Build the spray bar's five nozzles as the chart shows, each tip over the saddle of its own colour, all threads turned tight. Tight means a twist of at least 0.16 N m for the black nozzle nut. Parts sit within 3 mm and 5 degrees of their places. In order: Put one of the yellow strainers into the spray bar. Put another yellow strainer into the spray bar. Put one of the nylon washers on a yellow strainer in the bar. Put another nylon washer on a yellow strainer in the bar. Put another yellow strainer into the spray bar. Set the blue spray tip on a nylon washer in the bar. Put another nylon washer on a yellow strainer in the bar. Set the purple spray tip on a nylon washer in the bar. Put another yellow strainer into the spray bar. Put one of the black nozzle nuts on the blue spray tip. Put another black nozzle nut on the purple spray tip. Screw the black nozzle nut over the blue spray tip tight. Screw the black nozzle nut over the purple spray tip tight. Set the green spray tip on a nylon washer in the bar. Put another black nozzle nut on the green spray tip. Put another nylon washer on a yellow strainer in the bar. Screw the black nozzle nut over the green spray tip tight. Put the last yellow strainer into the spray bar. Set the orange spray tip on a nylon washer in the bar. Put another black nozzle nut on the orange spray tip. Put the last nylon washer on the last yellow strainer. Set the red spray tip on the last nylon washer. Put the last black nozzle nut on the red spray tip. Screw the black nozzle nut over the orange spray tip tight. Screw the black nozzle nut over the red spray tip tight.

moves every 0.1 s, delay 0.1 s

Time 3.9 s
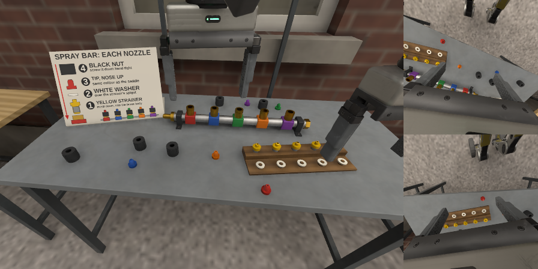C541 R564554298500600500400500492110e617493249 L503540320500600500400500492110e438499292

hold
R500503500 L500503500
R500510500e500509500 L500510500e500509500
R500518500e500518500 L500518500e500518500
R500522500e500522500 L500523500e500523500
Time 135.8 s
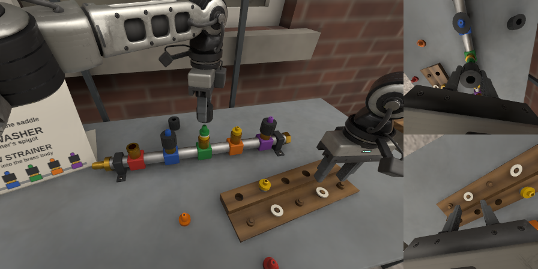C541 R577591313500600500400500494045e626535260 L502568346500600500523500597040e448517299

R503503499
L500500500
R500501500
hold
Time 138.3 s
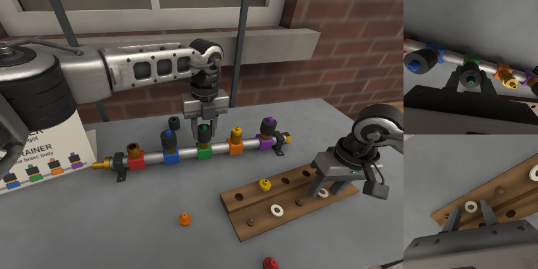C541 R578605312500600500400500495045e626538260 L502586347500600500599500515040e446527301

L501502499500559500500
L501502499500559500500
L500502499500558500500
L500502499500558500500
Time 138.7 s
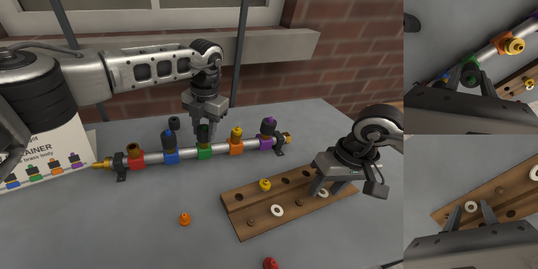C541 R578605312500600500400500495045e626538260 L502586347500600500568500426040e446529301

L500502500499559500500
L500502500499559500500
L500502500500559500500
L500502500500559500500
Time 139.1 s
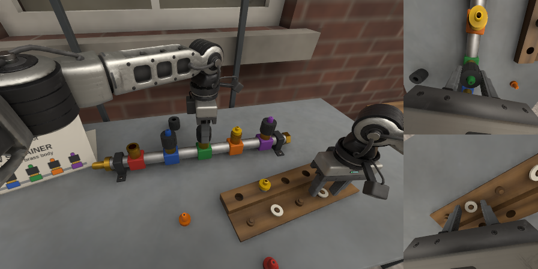C541 R578605312500600500400500495045e626538260 L502586347500600500498500400040e446529301

L500502500500559500500
L500502500500558500500
L500502500500558500500
L500502500500559500500
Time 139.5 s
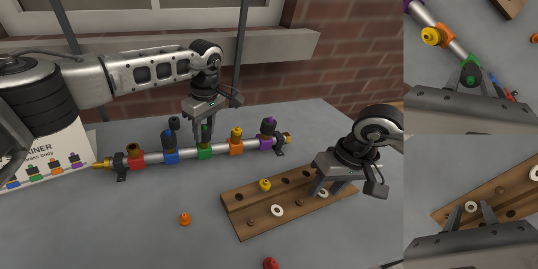C541 R578605312500600500400500495045e626538260 L502587346500600500416500446040e445530301

L500502500500559500500
L500502500500559500500
L501502500500555500500
L501502500500534500500
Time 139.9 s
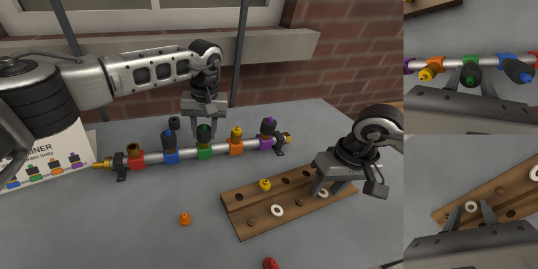C541 R578605312500600500400500495045e626538260 L502587346500600500404500529040e445531301

L501502500500512500500
L501502500500502500500
hold
L500500500
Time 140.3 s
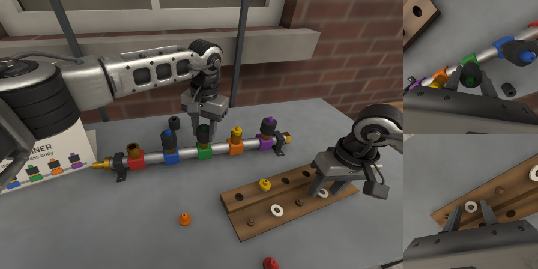C541 R578605312500600500400500495045e626538260 L502587346500600500412500548040e445531301

hold
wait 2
R500500500500500500478 L500500500500500500512
hold
hold
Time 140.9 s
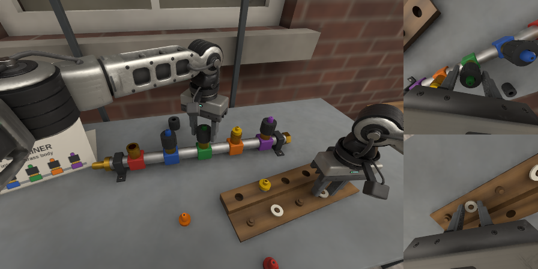C541 R578605312500600500400500495025e626538260 L502587346500600500412500548052e445531301

hold
L500500500500498500500
R501494500 L500500500500481500500
R502486499 L501501500500459500500
R507480499500502500500 L501500500500446500500
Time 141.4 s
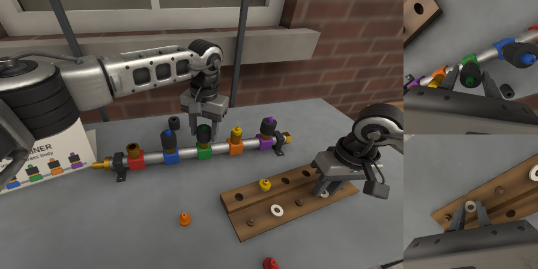C541 R578604312500600500400500495025e626538260 L502587346500600500408500538052e445531301

R513478498500504500500 L501500500500443500500
R517478497500506500500 L500499500500443500500
R518478497500507500500 L500499500500443500500
R518479497500508500500 L500500500500443500500
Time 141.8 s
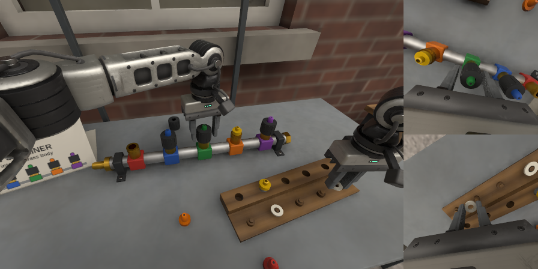C541 R583595312500600500400500500025e628536255 L502587346500600500409500458052e446531301

R519480497500509500500 L500500500500443500500
R520480497500510500500 L500500500500443500500
R519480498500510500500 L500500500500443500500
R519481498500509500500 L500500500500443500500
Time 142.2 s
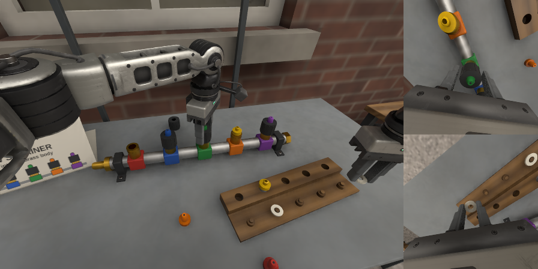C541 R591586310500600500401500513025e629534249 L502587346500600500471500404052e446530301

R520481497499509500500 L500500500500443500500
R520480497500508500500 L500500500500442500500
R520481497500507500500 L500500500500442500500
R521482497500506499500 L500500500500443500500
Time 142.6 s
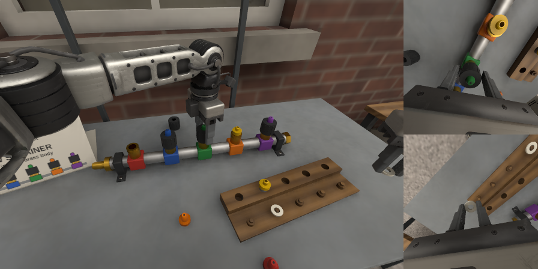C541 R599577309499600500403499526025e630533244 L502587346500600500553500415052e446530301

R521483497500505500500 L500500500500443500500
R517487497500503500500 L500500500500443500500
R511493498 L500500500500443500500
R506498499 L500501500500443501500
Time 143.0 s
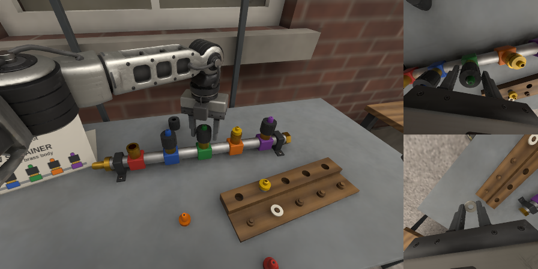C541 R608569308500600501406499533025e630533241 L502587346500600500600500495052e446529301

R503501500 L500500500500443501500
L500500500500443500500
L500500500500443500500
L500500500500443500500
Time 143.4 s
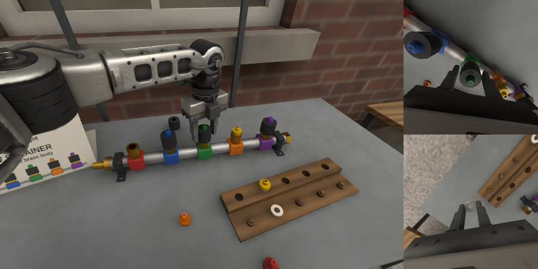C541 R610570308500600500406500533025e630533241 L502587346500600500577500564052e446528301

L500500500500444500500
L500500500500462500500
L500500500500485500500
L500500500500497500500
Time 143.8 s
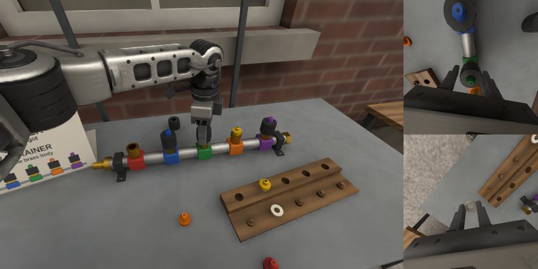C541 R610570308500600500406500533025e630533241 L502587346500600500513500599052e446528301

hold
L500500500500500500483
hold
hold
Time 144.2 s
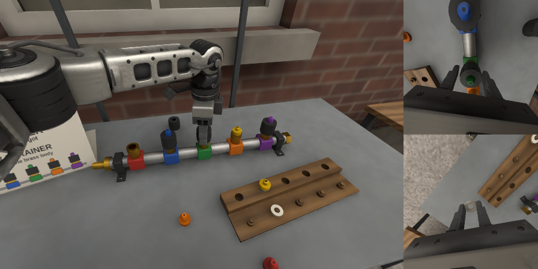C541 R610570308500600500406500533025e630533241 L502587346500600500510500599041e446528301

hold
L500500500500502500493
L500500500500520500504
L500500500500542500500
L500500500500554500500
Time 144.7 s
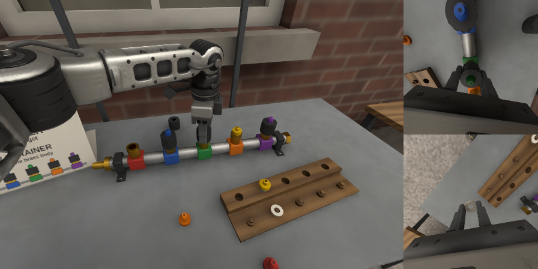C541 R610570308500600500406500533025e630533241 L502587346500600500531500595040e446528301

L500500500500557500500
L500500500500558500500
L500500500500558500500
L501500500500557500500
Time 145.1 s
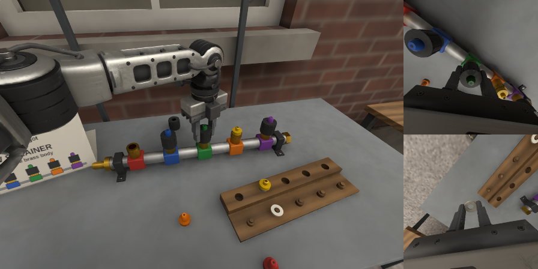C541 R610570308500600500406500533025e630533241 L502587346500600500587500550040e446529301

L501500500500557500500
L501500501500558500500
L501500501500558500500
L501500500500558500500
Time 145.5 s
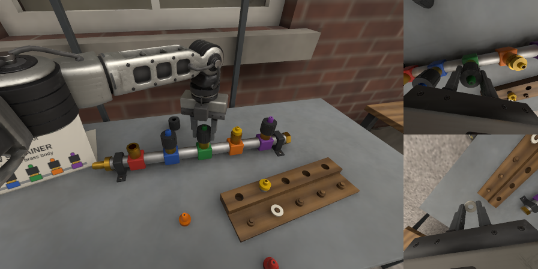C541 R610570308500600500406500533025e630533241 L502587346500600500594500467040e446530301

L501500500500558500500
L502500500500558500500
L502500500500557500500
L502500500500557500500
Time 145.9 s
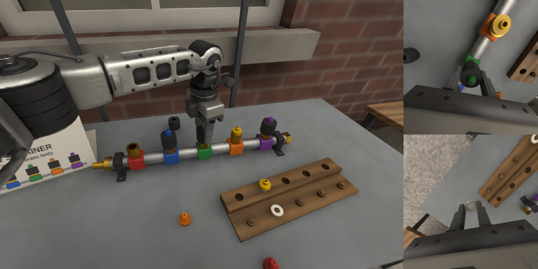C541 R610570308500600500406500533025e630533241 L502587346500600500527500404040e445530301

L502500500500558500500
L502500500500558500500
L502500499500558500500
L502500499500558500500
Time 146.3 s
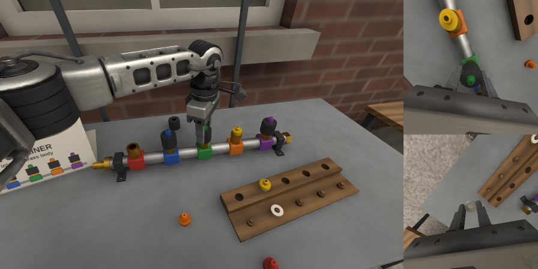C541 R610570308500600500406500533025e630533241 L502587347500600500454500411040e445531301

L502500499500558500500
L502500499500558500500
L501500499500558500500
L501500499500558500500
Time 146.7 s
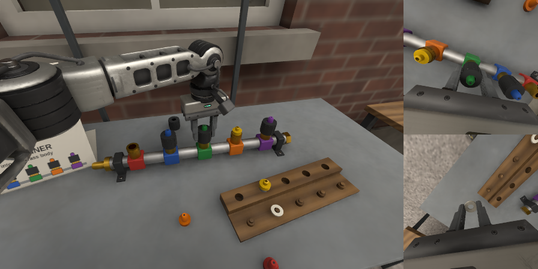C541 R610570308500600500406500533025e630533241 L502587347500600500401500487040e446532301

L501500499500556500500
L501500499500538500500
L501500499500516500500
hold
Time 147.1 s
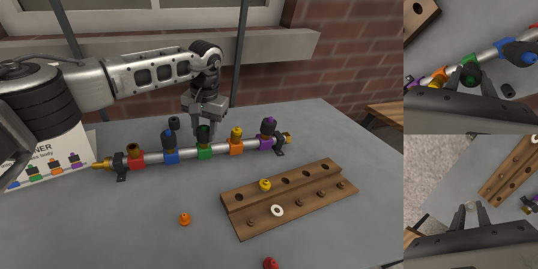C541 R610570308500600500406500533025e630533241 L502587347500600500414500550040e446532301

hold
L500500499500500500512
hold
hold
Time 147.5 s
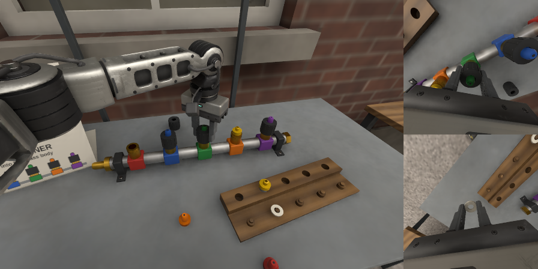C541 R610570308500600500406500533025e630533241 L502587346500600500414500552051e446532301

hold
L500500500500498500500
L500499500500481500500
L500499500500458500500
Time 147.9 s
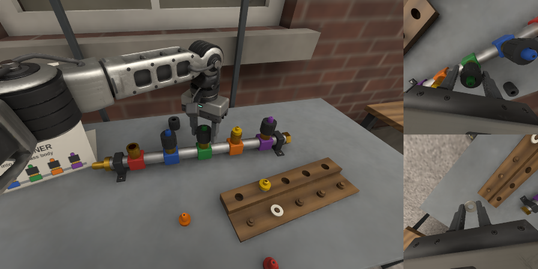C541 R610570308500600500406500533025e630533241 L502587346500600500414500551052e445532301

L500500500500446500500
L500501500500443500500
L500500500500443500500
L500500500500443500500
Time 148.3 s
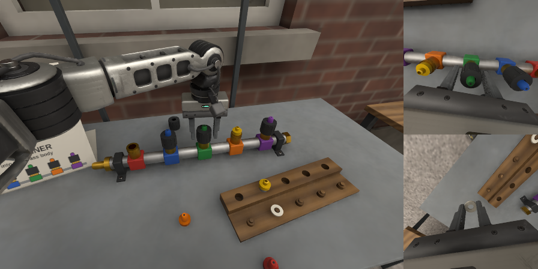C541 R610570308500600500406500533025e630533241 L502587346500600500402500482052e445532301

L500500500500443500500
L500500500500443500500
L500500500500443500500
L500500500500443500500
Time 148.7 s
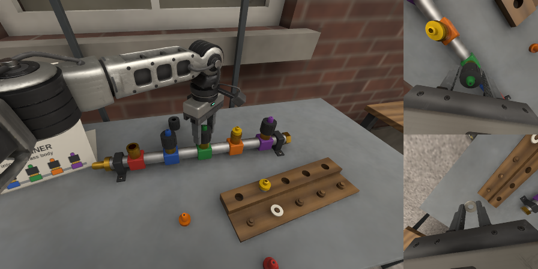C541 R610570308500600500406500533025e630533241 L502587346500600500449500414052e446531301

L500500500500443500500e501494500
L500500500500443500500
L500499500500443500500
L500500500500443500500
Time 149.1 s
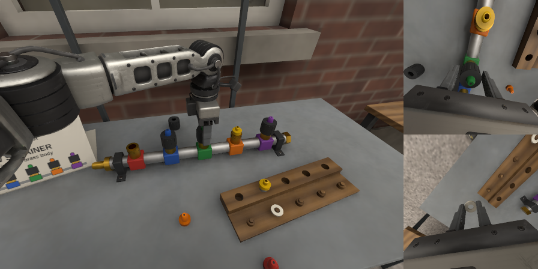C541 R610570308500600500406500533025e630533241 L502587346500600500531500405052e446529301

L500500500500442500500
L500500500500442500500
L500500500500443500500
L500500500500443500500
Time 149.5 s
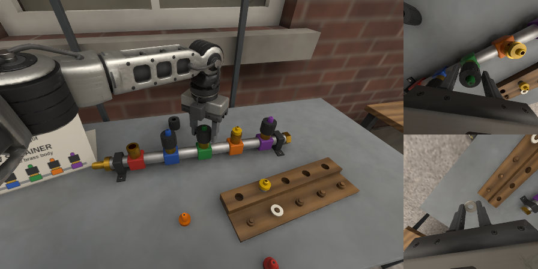C541 R610569308500600500406500533025e630533241 L502587346500600500596500471052e446529301

L500500500500443500500
L500500500500443501500
L500500500500443501500
L500500500500443500500
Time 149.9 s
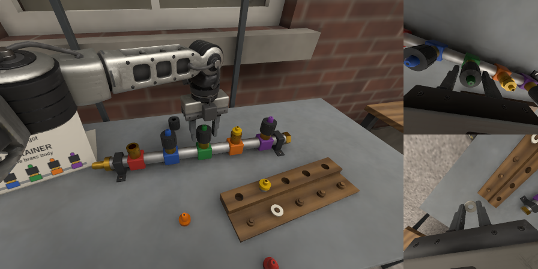C541 R610569308500600500406500533025e630533241 L502587346500600500590500543052e446528301

L500500500500443500500
L500500500500444500500
L501500500500462500500
L500500500500485500500
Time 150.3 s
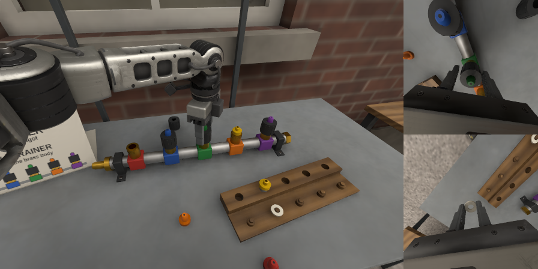C541 R610569308500600500406500533025e630533241 L502587346500600500521500598052e446527301

L500500500500497500500
hold
L500500500500500500483
hold
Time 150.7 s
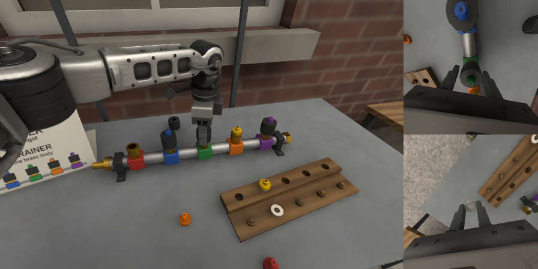C541 R610569308500600500406500533025e630533241 L502587346500600500514500599052e446527301

hold
hold
L500500500500502500500
L500500500500520500494
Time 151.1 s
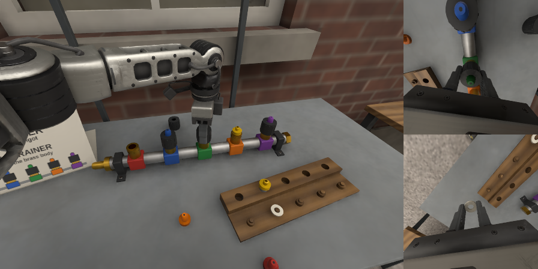C541 R610569308500600500406500533025e630533241 L502587346500600500514500599040e446527301

L500500500500542500500
L500500500500554500500
L500500500500556500500
L500500500500557500500
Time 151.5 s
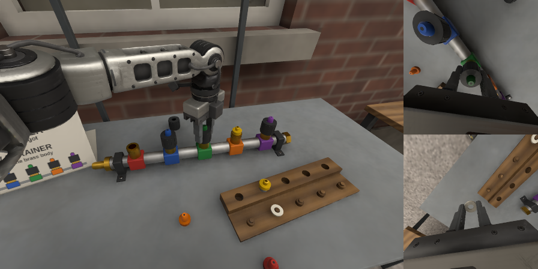C541 R610569308500600500406500533025e630533241 L502587346500600500569500572040e446528301

L500500501500557500500
L500500501500557500500
L501500501500557500500
L501500501500557500500
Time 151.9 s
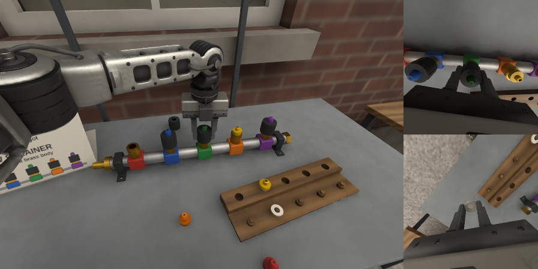C541 R610569308500600500406500533025e630533241 L502587346500600500599500486040e446529301

L501500501500557500500
L501500501500558500500
L502500501500558500500
L502500501500557500500
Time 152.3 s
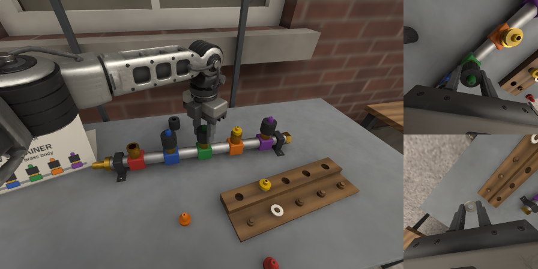C541 R610569308500600500406500533025e630533241 L502587346500600500563500422040e445530301

L502500500500557500500
L502500500500557500500
L502500500500557500500
L502500500500558500500
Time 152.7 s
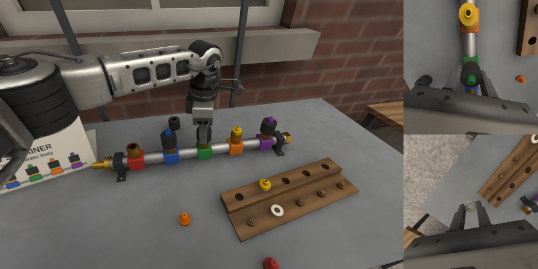C541 R610569308500600500406500533025e630533241 L502587346500600500484500401040e445530301

L502500499500558500500
L502500499500557500500
L502500499500557500500
L502500499500558500500
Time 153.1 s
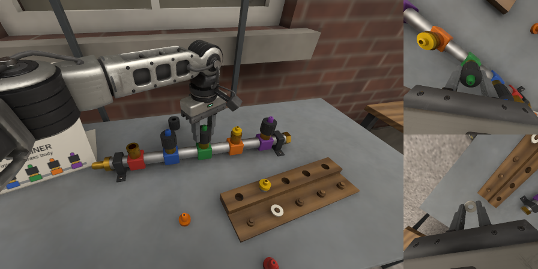C541 R610569308500600500406500533025e630533241 L502587347500600500415500447040e445531301

L502500499500558500500
L501500498500557500500
L501500498500556500500
L501500498500538500500
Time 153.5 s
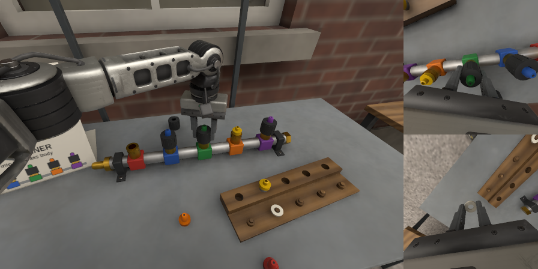C541 R610570308500600500406500533025e630533241 L502587347500600500408500539040e445532301

L501500499500516500500
hold
hold
L500500499500500500512
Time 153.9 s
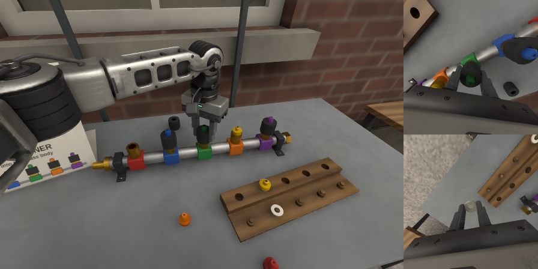C541 R610569308500600500406500533025e630533241 L502587347500600500414500551040e446532301

hold
hold
L500500500
L500500500500498500500
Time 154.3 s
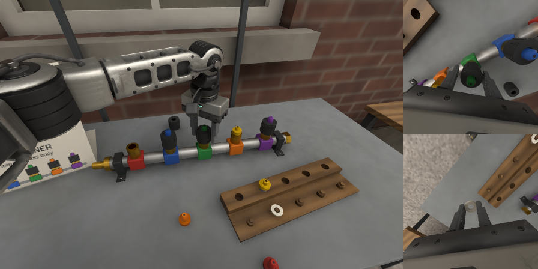C541 R610569308500600500406500533025e630533241 L502587346500600500414500552052e446532301

L500500500500480500500
L500500500500458500500
L500500500500446500500
L500500500500444500500
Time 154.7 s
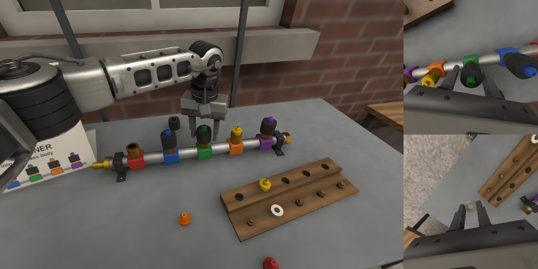C541 R610569308500600500406500533025e630533241 L502587346500600500400500503052e446532301

L500500500500443500500
L500500500500443500500
L500500500500443500500
L500500500500443500500
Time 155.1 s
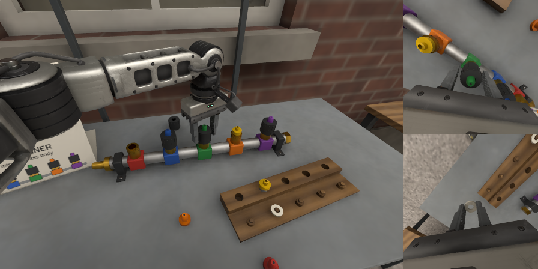C541 R610569308500600500406500533025e630533241 L502587346500600500424500435052e446531301

L500500500500443500500
L500500500500443500500
L500500500500442500500
L500499500500442500500
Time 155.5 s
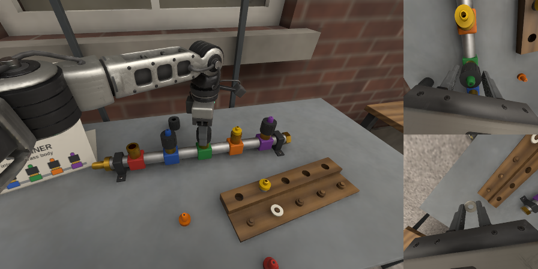C541 R610569308500600500406500533025e630533241 L502587346500600500499500400052e446531301

L500499500500443500500
L500500500500443500500
L500500500500443500500
L500500500500443500500e500496500
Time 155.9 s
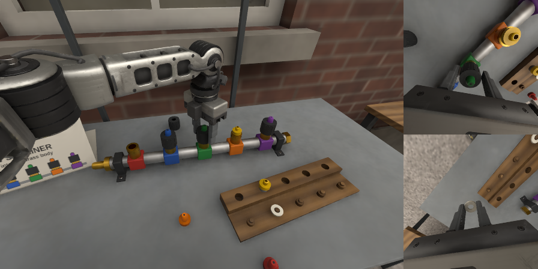C541 R610569308500600500406500533025e630533241 L502587346500600500582500442052e446530301

L500500500500443500500
L500500500500443500500
R500500500 L500501500500443500500
L500500500500443501500
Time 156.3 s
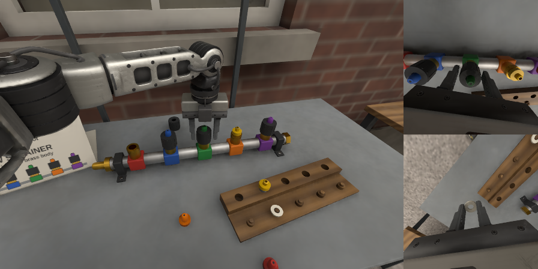C541 R610570308500600500406500533025e630533241 L502588346500600500597500523052e446530301

L500500500500443501500
L500500500500443500500
L500500500500443500500
L500500500500444500500
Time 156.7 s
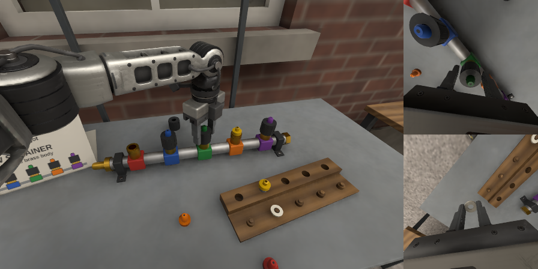C541 R610570308500600500406500533025e630533241 L502588346500600500556500583052e446529301

L500500500500462500500
L500500500500485500500
L500500500500497500500
hold
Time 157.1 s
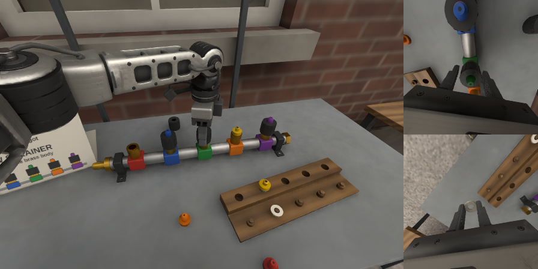C541 R610570308500600500406500533025e630533241 L502588346500600500514500599052e446528301

L500500500500500500483
hold
hold
hold
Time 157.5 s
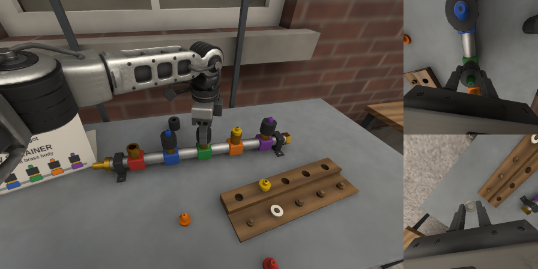C541 R610570308500600500406500533025e630533241 L502588346500600500514500599040e446528301

L500500500500502500500
L500500500500520500493
L500500500500543500504
L500500500500556500500
L500500500500559500500
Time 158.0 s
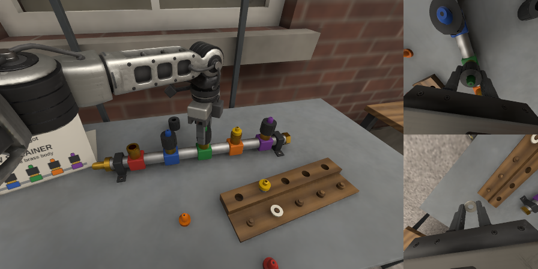C541 R610570308500600500406500533025e630533241 L502588346500600500553500585040e446529301

L500500500500560500500
L500500501500560500500
L500500501500560500500
L501500501500559500500
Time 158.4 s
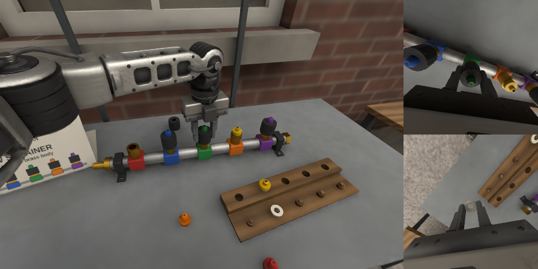C541 R610570308500600500406500533025e630533241 L502588346500600500599500512040e446530301

L501500501500559500500
L501500501500560500500
L501500501500560500500
L502500501500560500500
